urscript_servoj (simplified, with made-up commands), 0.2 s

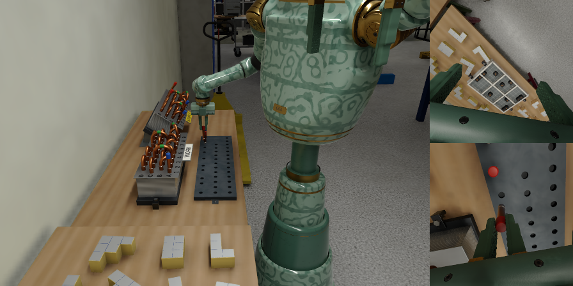R joints -40 32 28 98 69 -87 -51, 127 -531 114, 0 -1 -100, -84 54 -1, 14. L joints -21 132 26 88 163 -109 51, 413 413 636, 0 0 -100, -1 100 0, 110. Torso joints 571. Base. Camera 848 739 727, -47 -77 -43, -85 53 -2
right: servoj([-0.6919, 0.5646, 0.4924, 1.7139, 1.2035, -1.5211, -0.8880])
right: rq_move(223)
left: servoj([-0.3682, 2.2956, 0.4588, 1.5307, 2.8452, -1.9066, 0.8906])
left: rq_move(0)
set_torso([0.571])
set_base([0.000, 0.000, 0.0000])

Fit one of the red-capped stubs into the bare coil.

right: servoj([-0.7177, 0.6211, 0.4974, 1.8829, 1.2920, -1.6708, -0.6846])
right: rq_move(255)
left: servoj([-0.3693, 2.2964, 0.4593, 1.5293, 2.8456, -1.9064, 0.8900])
